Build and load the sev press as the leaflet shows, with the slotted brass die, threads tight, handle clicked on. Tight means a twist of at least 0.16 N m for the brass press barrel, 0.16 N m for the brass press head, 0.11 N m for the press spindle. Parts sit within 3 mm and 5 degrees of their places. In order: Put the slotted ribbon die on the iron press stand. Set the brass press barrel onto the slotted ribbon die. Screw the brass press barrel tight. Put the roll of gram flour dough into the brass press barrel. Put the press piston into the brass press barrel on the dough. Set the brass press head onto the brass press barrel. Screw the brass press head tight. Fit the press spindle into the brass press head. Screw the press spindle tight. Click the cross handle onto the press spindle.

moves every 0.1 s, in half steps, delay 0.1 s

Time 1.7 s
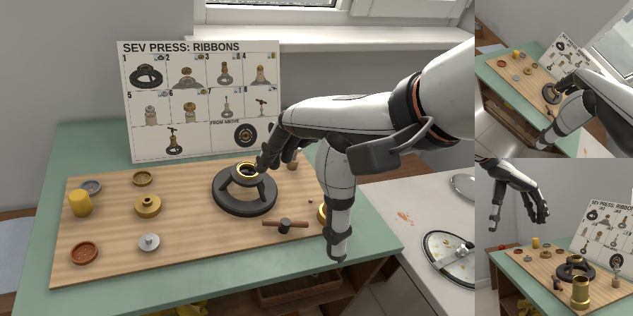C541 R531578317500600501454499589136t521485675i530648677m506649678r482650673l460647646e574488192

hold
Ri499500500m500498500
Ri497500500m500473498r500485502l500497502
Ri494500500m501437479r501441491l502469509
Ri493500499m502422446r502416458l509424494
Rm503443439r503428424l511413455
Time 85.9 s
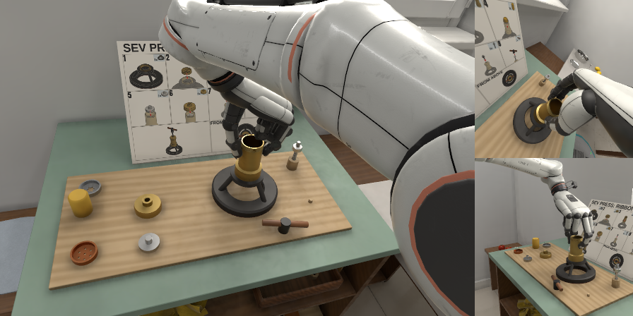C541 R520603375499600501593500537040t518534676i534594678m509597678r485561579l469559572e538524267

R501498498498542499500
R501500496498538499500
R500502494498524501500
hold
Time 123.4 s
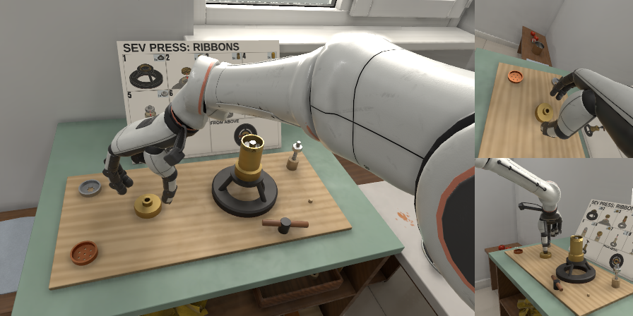C541 R466623358501600500404501529075t521518677i533615678m509615678r486557594l470556585e541522266

R502498499
hold
hold
R502506499
R502514499
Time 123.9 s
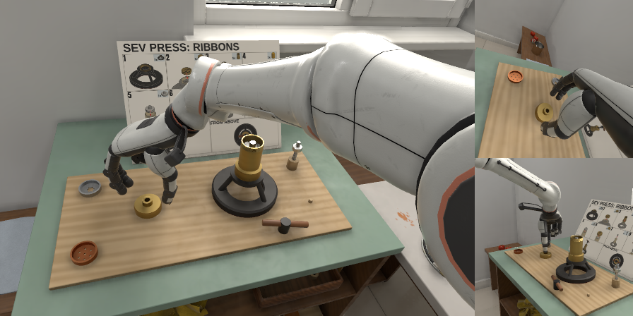C541 R466624358500600500404500529075t521518677i533615678m509615678r486557594l470556585e541522266

R502524499
R501530498
R501532498
R501526498
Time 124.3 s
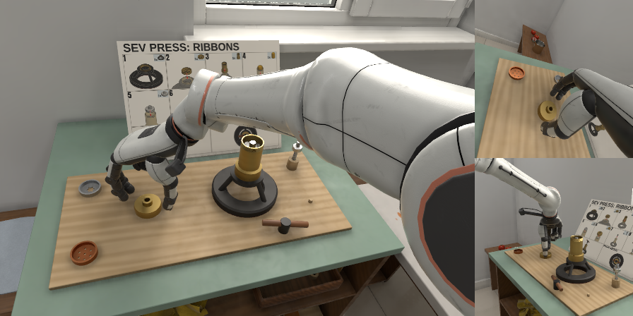C541 R466630358500600500404500529075t521518677i533615678m509615678r486557594l470556585e540524268

R502518499
R502508499
R502502499
Rm500501500
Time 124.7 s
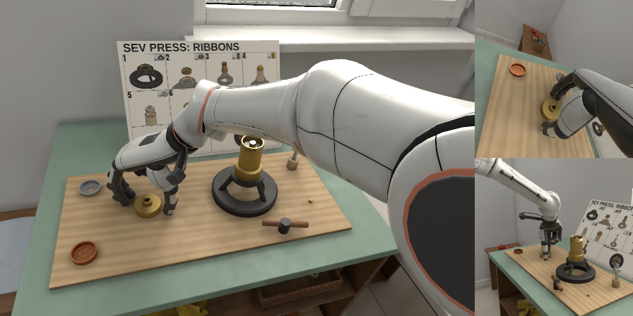C541 R466633358500600500404500528075t521518677i533615678m509614678r486557594l470556585e540525269

hold
Rm500501501
Rm500501501
hold
Rm500502501
hold
Rt500503500i500497500m500498500
Rt500505500i500495500m500495500
hold
Rt500504500i500495500m500495500
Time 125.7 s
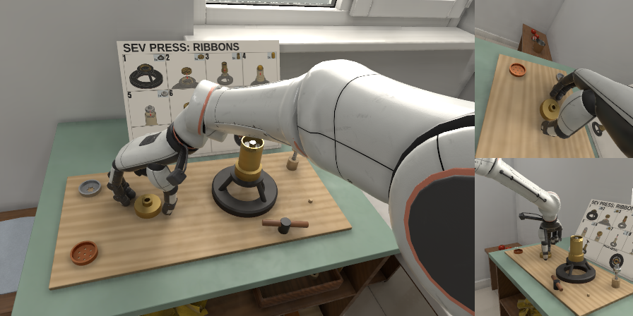C541 R466633358500600500404500528069t521521677i533611678m509612678r486557594l470556585e540525269

Rt500504500i500495500m500495500
Rt500504500m500495500
Rt500504500i500496500m500495500
Rt500504500i500496500m500495500
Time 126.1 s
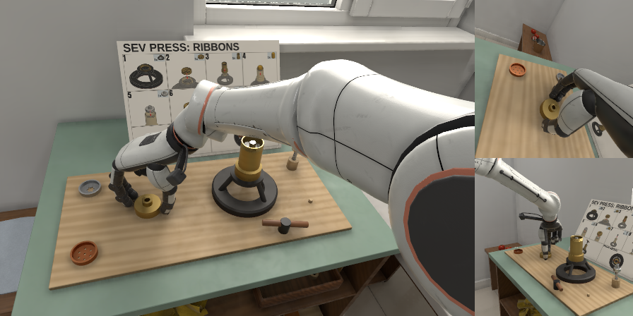C541 R466633358500600500404500529060t521525677i533606678m509607678r486557594l470556585e540525269

Rt500500499i500496500m500495500
Rt500499500i500495500m500495500
Rm500495500
R501500498500498500500i500495500m500499500
Rt500502500i500499500
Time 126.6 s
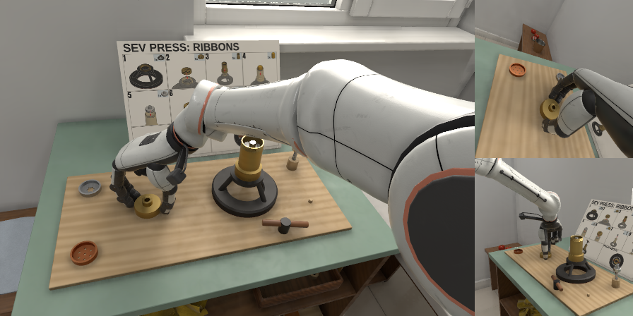C541 R466633358500600500404500529055t521525677i534602678m509601678r486557594l470556585e540526269

Rt500509499i500498500m500497499r500500498l500500498
Rt501517498i499495499m500493498r500500496l500500496
Rt501520496i499492498m499491497r500500496l501500496
Ri499491498r500500496l501501496
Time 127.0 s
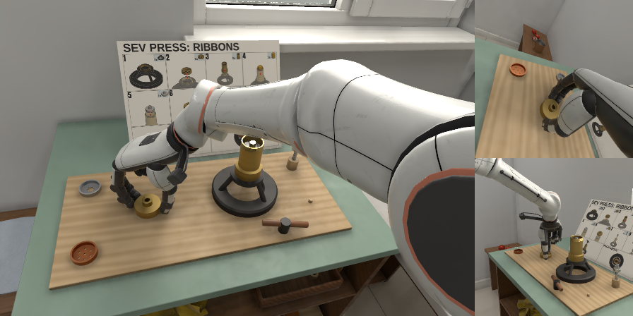C541 R466633358500600500404500528052t521527677i534601678m509601678r486557591l470556582e540526269

Rt501520496i499489498m499489497r500500496l501501496
Rt501519497r500500496
R501494498r499501496l500501497
R503488497r499501496l500501497
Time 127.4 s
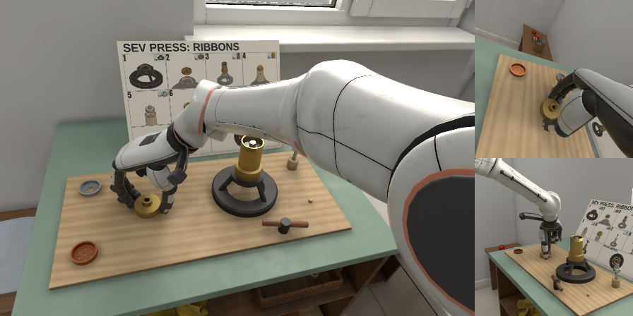C541 R466633358500600500404500528051t521528676i534601678m508600678r487557587l470557578e540526269

R504482499
R507474502i499491498r500501496l500501497
R514462504500498500500
R521448506500496500500m500491498r500502497l500501497
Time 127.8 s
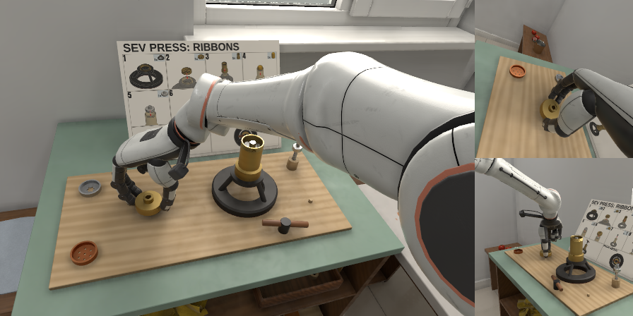C541 R467630358500600500404500528051t521527677i534600678m508599677r486558582l469559574e540524268

R531430507500494500500
R541418511500492500500
R546414514498492501500r499502499
R548414515498492499500
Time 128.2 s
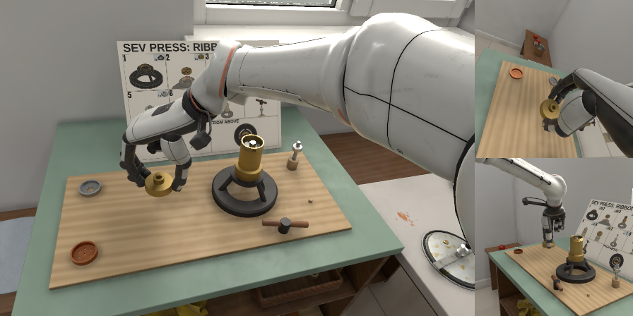C541 R474615360500600501403499523051t521527677i534600678m508599678r486559580l469559572e544520266

R551414516498492499500
R553416518498490501500
R562430519498490501500
R568446520498492499500
